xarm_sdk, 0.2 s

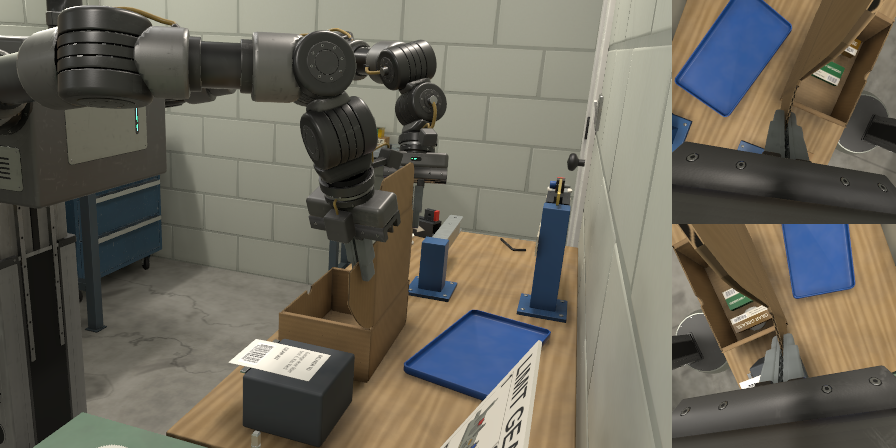R 680 -160 185, 9 35 -93, 98 -19 2, 2. L 679 118 186, 9 -36 -93, -98 -19 -2, 2. Base. Camera 922 -947 482, -33 90 -27, 94 35 4
right.set_servo_cartesian([680.0, -159.6, 185.4, 178.8, -21.4, 79.4])
right.set_gripper_position(16)
left.set_servo_cartesian([678.8, 117.7, 185.9, -179.0, -21.7, -79.3])
left.set_gripper_position(16)
base.move(0.0, 0.0, 0.0)

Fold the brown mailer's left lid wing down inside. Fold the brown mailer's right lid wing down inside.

right.set_servo_cartesian([672.3, -157.6, 184.1, 178.1, -22.6, 69.7])
right.set_gripper_position(0)
left.set_servo_cartesian([671.1, 115.5, 184.6, -178.1, -22.5, -69.6])
left.set_gripper_position(0)
